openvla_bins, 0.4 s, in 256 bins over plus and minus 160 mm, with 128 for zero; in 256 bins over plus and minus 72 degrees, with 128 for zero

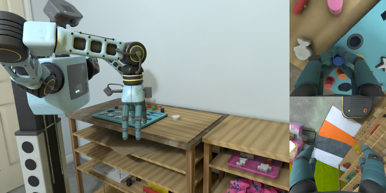R -28 93 681, 4 97 22, 13 -22 97, 112, tips 19 -66 131, 19 66 131, -19 66 131, -19 -66 131. L -104 71 1566, 4 97 22, 13 21 -97, 0, tips 19 5 131, 19 -7 131, -19 -6 131, -19 6 131. Base. Camera 452, -4 -97 -22

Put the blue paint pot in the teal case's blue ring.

128 128 128 128 128 128 255 128 128 128 128 128 128 128 128 128 128 128 128 128 128 128 128 128 128 29 128 140 130 128 115 130 128 115 130 128 141 130 128 128 128
